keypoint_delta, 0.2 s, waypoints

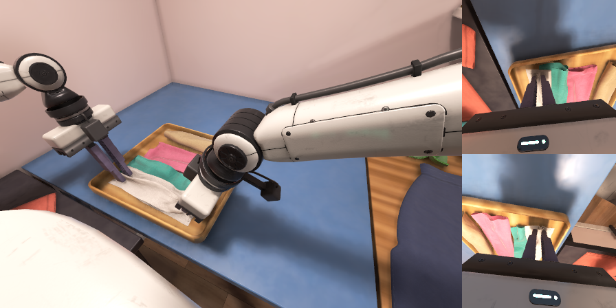R -90 371 241, -41 88 23, -42 4 -91, 12. L -281 372 334, 21 98 -5, 43 -5 90, 12. Base. Head 32 42. Camera 398, 0 67 74, 100 0 0

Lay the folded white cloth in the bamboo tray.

R501501502504500508496500492 L501501502504500508496500492 B500500500
